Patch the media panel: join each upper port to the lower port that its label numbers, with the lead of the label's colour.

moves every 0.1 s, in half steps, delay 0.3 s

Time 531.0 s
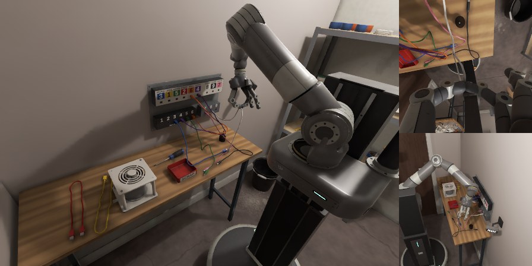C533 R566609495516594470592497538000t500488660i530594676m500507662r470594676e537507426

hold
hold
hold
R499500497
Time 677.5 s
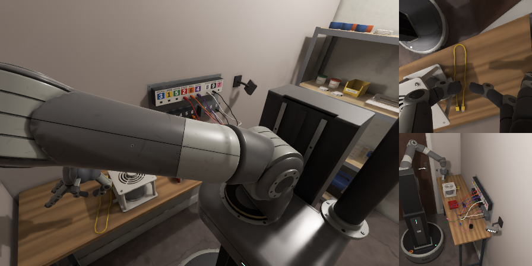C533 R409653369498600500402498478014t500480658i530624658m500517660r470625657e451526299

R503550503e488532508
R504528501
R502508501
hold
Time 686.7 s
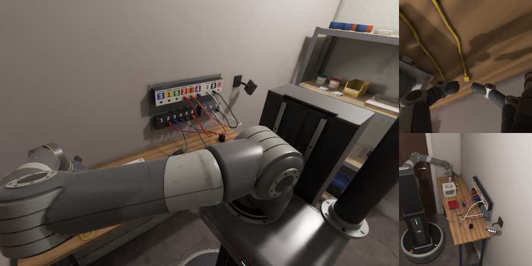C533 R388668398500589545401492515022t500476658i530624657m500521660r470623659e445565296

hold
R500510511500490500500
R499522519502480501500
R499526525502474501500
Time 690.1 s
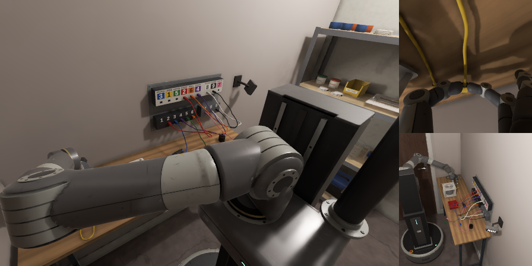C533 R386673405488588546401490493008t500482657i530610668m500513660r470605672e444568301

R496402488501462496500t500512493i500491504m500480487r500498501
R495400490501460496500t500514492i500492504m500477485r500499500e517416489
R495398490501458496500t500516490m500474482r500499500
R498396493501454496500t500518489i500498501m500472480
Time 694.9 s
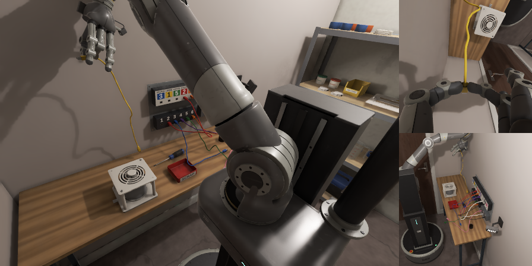C533 R406540427470588462573496432008t500482657i530594677m500514660r470594677e479498371

hold
hold
hold
hold
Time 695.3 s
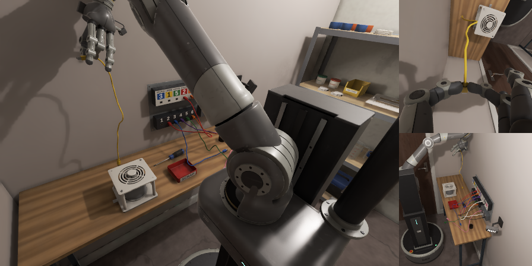C533 R406540427470588462573496432008t500482657i530594677m500514660r470594677e479498371

hold
hold
hold
hold
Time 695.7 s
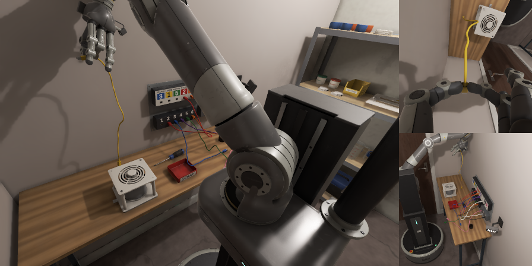C533 R406540427470588462573496432008t500482657i530594677m500514660r470594677e479498371

hold
hold
hold
hold
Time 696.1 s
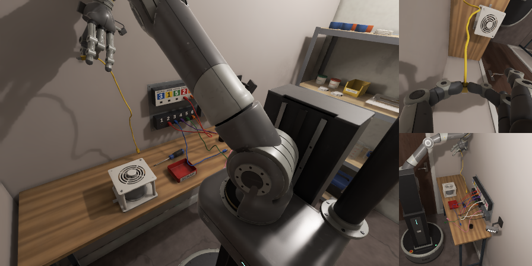C533 R406540427470588462573496432008t500482657i530594677m500514660r470594677e479498371

hold
hold
hold
hold
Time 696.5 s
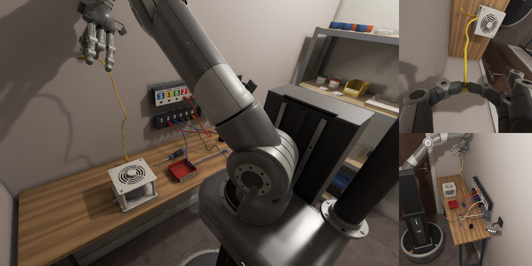C533 R406540427470588462573496432008t500482657i530594677m500514660r470594677e479498371

hold
hold
hold
hold
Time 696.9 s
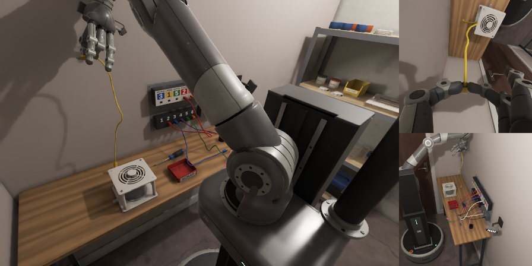C533 R406540427470588462573496432008t500482657i530594677m500514660r470594677e479498371

hold
hold
hold
hold
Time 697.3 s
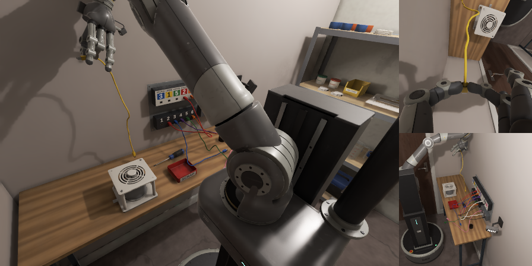C533 R406540427470588462573496432008t500482657i530594677m500514660r470594677e479498371

hold
hold
hold
hold
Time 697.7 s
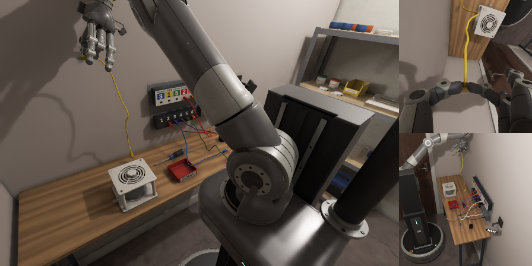C533 R406540427470588462573496432008t500482657i530594677m500514660r470594677e479498371

hold
hold
hold
hold
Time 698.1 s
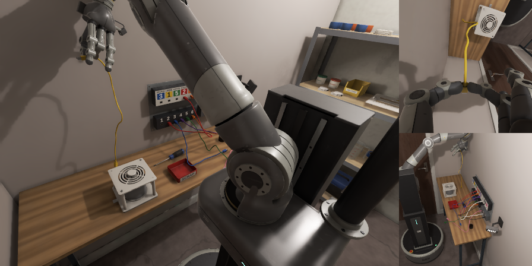C533 R406540427470588462573496432008t500482657i530594677m500514660r470594677e479498371

hold
hold
hold
hold
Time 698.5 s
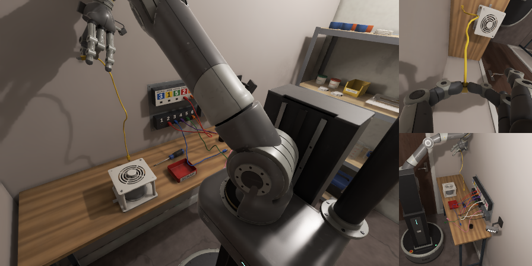C533 R406540427470588462573496432008t500482657i530594677m500514660r470594677e479498371

hold
hold
hold
Ri500500499m500485492
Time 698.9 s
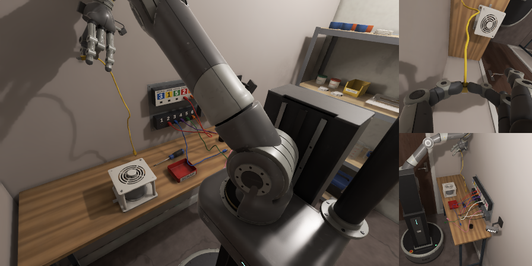C533 R406540427470588462573496432008t500482657i530594677m500514660r470594677e479498371

hold
hold
hold
hold
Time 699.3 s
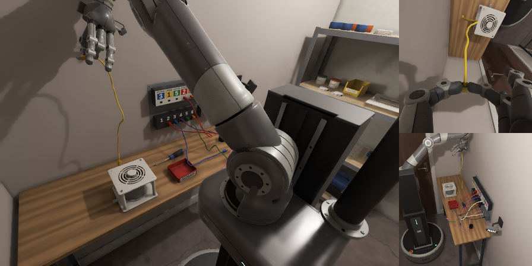C533 R406540427470588462573496432008t500482657i530594677m500514660r470594677e479498371

hold
hold
hold
hold
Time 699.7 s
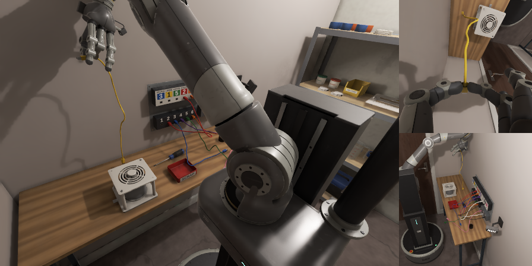C533 R406540427470588462573496432008t500482657i530594676m500514660r470594677e479498371

hold
hold
hold
hold
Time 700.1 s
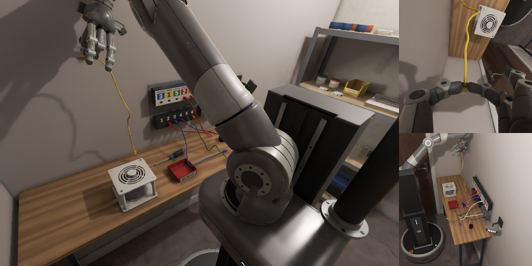C533 R406540427470588462573496432008t500482657i530594676m500514660r470594677e479498371

hold
hold
hold
hold
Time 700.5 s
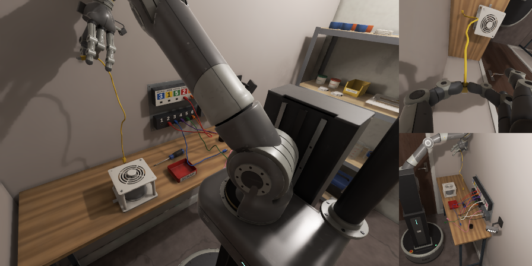C533 R406540427470588462573496432008t500482657i530594676m500514660r470594677e479498371

hold
hold
hold
hold
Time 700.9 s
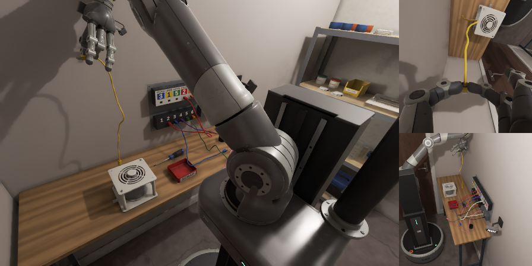C533 R406540427470588462573496432008t500482657i530594676m500514660r470594677e479498371

hold
hold
R511512510504500500500
R523524519508502496500
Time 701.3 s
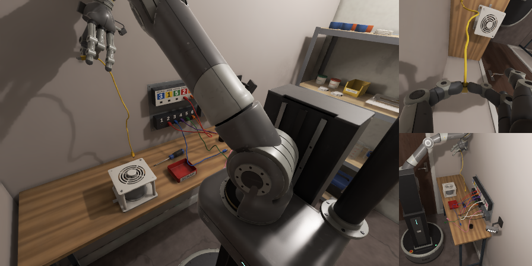C533 R406540427470588462573496432008t500482657i530594676m500514660r470594677e479498371

R523534519506508496500
R517540517503516497500t500512493m500481490r500501499
R511546510503524499500t500511494m500483491
R507546505503530499500t500513492m500480488e481490453
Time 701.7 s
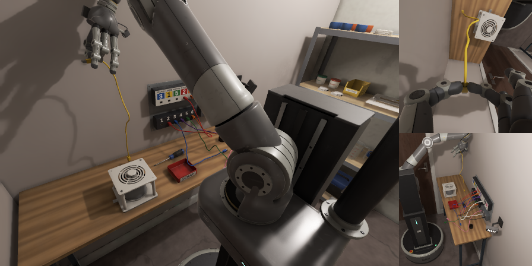C533 R409544430471589465572497431008t500482657i530594676m500514660r470594677e479497370

R509552503501534498500t500515491m500477486e480494450
R513560505500538500500t500517489m500474483
R523572508502542501500t500518488m500471481
R531580509503546499500t500520486m500469478
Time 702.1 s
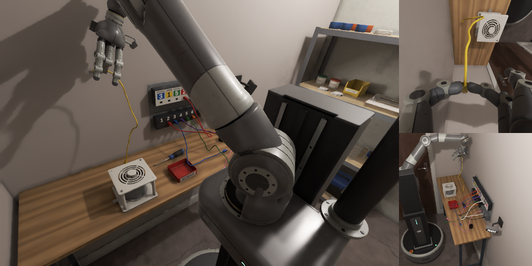C533 R411554432466590472557497418008t500482657i530594676m500514660r470594676e476495362

R533584508501548498500
R534586511501548498500
R540586513501548498500
R546584513501548498500e472520466
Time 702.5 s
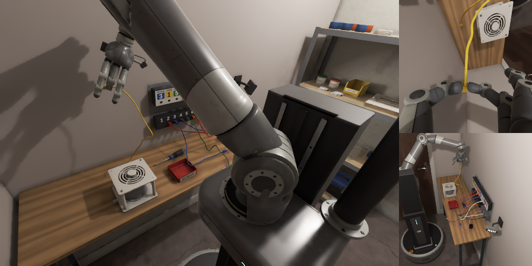C533 R416571434458590485527497404008t500483657i530594676m500514660r470595676e472494352

R553582513503548499500e472524471
R556582514502548501500e475524476
R560578518500548500500e475526487
R561576520501544498500
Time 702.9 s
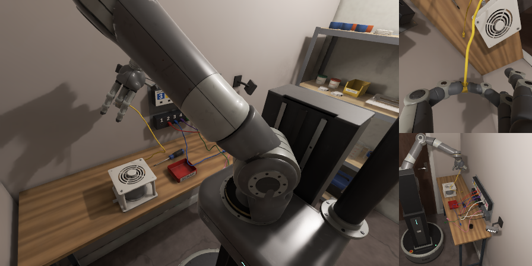C533 R426590438456590501490497401008t500483657i530594676m500514660r470595676e467496344

R561574527501540498500
R562570534500536500500
R564564541500532500500
R563560543501528498500e484540539
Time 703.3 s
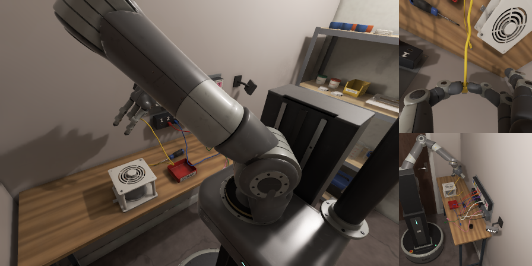C533 R439608442459590517456497410008t500483657i530594676m500514660r470595676e461502341

R561558544501528498500e485544541
R556556544501526498500e490542545
R551552547501522498500e493540547
R542546548503518499500e494540545
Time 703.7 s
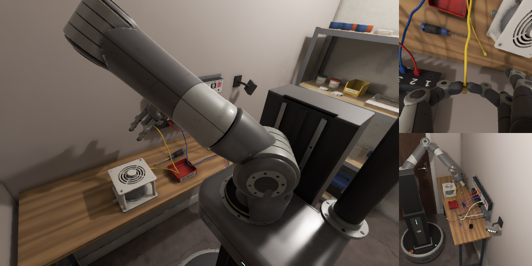C533 R453622451464590526436497423008t500483657i530594676m500514660r470595676e458510349

R530540545503514499500e496538539
R522534544503512499500e499534536
R517530540503510499500e499534532
R515524535501508498500
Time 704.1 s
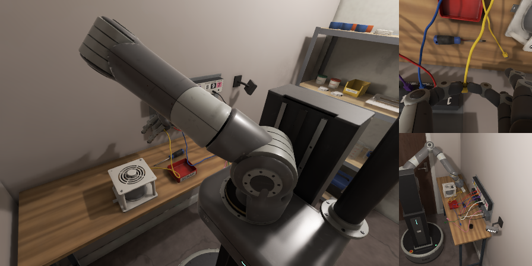C533 R464633462470590532424498435008t500483657i530594676m500514660r470595676e456519359

R508512520t500519488i500500501m500471480r500499501
R502502507t500516490i500497502m500475484r500496502
R500498500502500501500t500512492i500493503m500480488r500493503
Rt500509494i500495502m500485492r500495502
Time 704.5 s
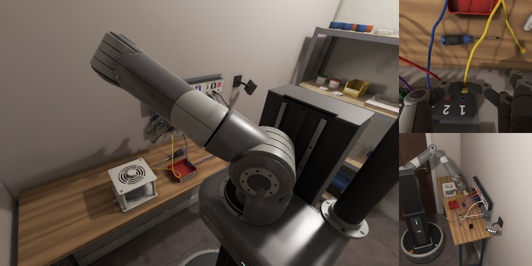C533 R468640471473590534420499440008t500483657i530594676m500514660r470595676e456526367

Ri500499500r500499500
Ri500509496r500509496
Rt500510494i500520490r500520490
Ri500519490r500519490
Ri500519489r500519489
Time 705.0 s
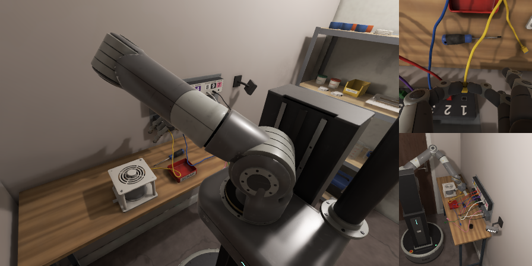C533 R468640471473590535420499440008t500482657i530589678m500514660r470589678e457527368

Ri500518487r500518487
Ri500516488r500515489
Rr500511491
hold
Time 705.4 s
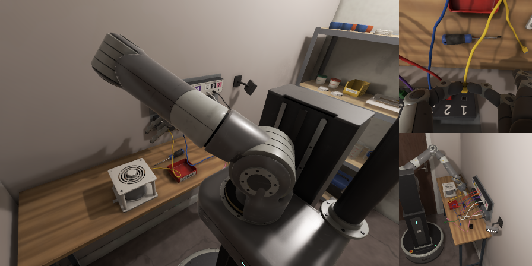C533 R468640471473590535420499440008t500482657i530610668m500514660r470610668e457527368

Ri500502498
hold
hold
R489500513497500497500
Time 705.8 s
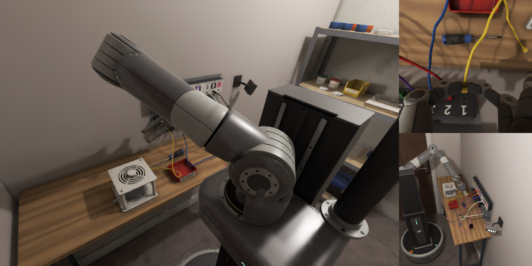C533 R468640471473590535420499440008t500482657i530626656m500514660r470626656e457527368

R478498526494500493500
R476498530494502493500
R483500523
R487498519
R488498515
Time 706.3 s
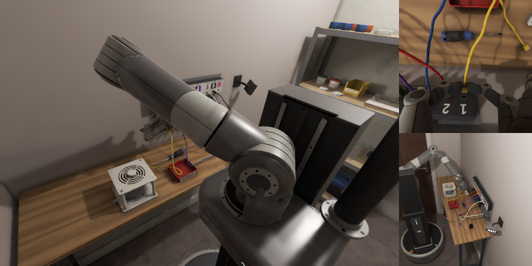C533 R464640474476592532420500440008t500482657i530626655m500514660r470626656e457528369

R489500513
R491500512
hold
R497500503
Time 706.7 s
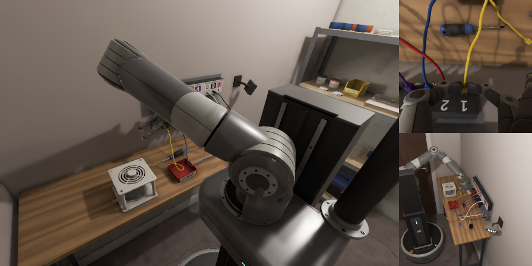C533 R462640479477592531419500441008t500482657i530626655m500514660r470626656e457530371

hold
hold
R493502506501498498500
R490504511
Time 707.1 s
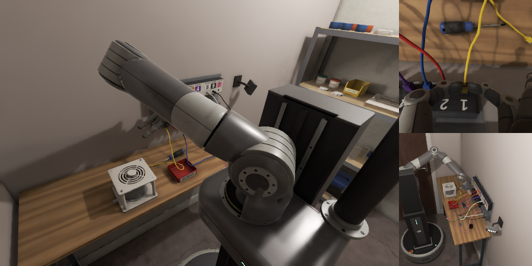C533 R461640479477592532419500441008t500482657i530626655m500513661r470626656e457531372

R488504515503500497500
R486504516503500497500
R486504514
hold
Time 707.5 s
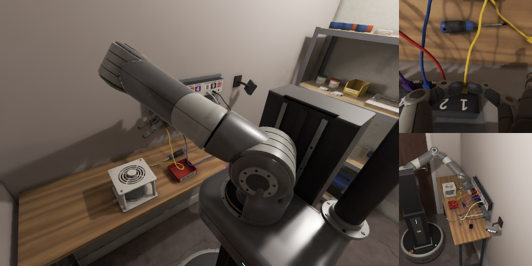C533 R460640480478592532420501440008t500483657i530626655m500514661r470626656e457532372

hold
hold
R494504504t500507496m500488494
R497502501t500502499m500496498
R498502499t500499500m500501500
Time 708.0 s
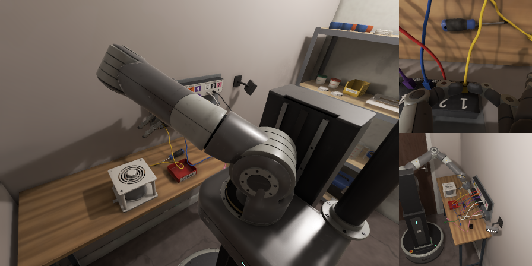C533 R460640481480592533419503441008t500483656i530626655m500514661r470626656e456533371

R498500499t500498500m500502500
R501490498t500496500m500503500
R502476494t500495500m500504500
R511466483t500497500m500505500
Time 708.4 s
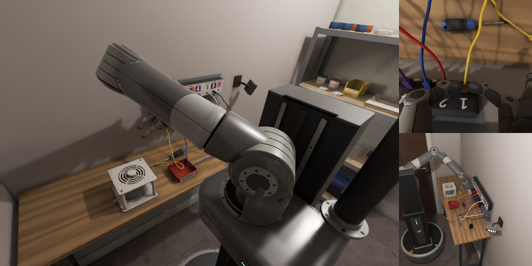C533 R460639481479592533420503441009t500482657i530626655m500515661r470626656e456532371

R522462470t500499501i500499501r500499501e497472473
R529462462t500500501
R530466458m500500499
R529470462i500499501
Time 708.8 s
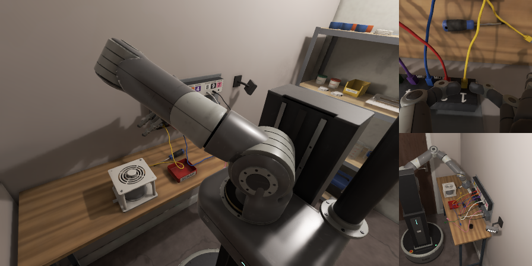C533 R461635479479592533420503440017t500478657i530626655m500519661r470626656e457529369

R524474470
R511486483
hold
hold
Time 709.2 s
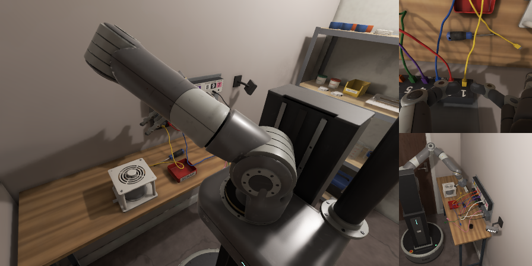C533 R467627470478592533420503440019t500478657i530625656m500520660r470625657e457521362

R502500501
R503498499t500498500m500502500
R509484488499500502500
R515468476497502503500
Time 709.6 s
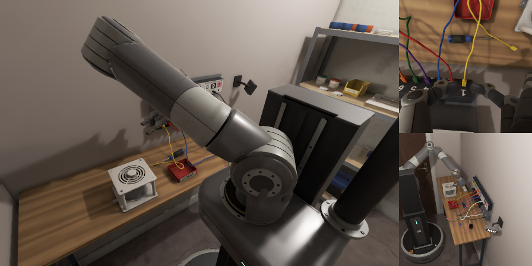C533 R468626468479592533420503440019t500478657i530625657m500520660r470625657e457519360

R524452464495502507500
R529444455493500508500
R532440454493502508500
R530438453493502508500e527448467
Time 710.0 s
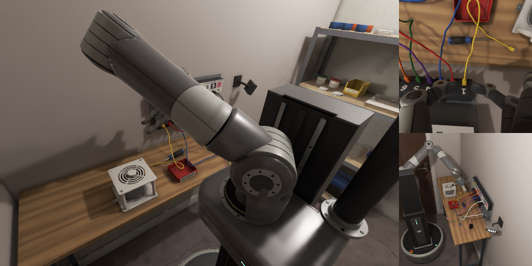C533 R470622466478592532419501441022t500476658i530625657m500521660r470625657e458515359

R528438453493502506500e529450468
R529442455493500506500e533450469
R524454464493500506500
R518466475494500504500
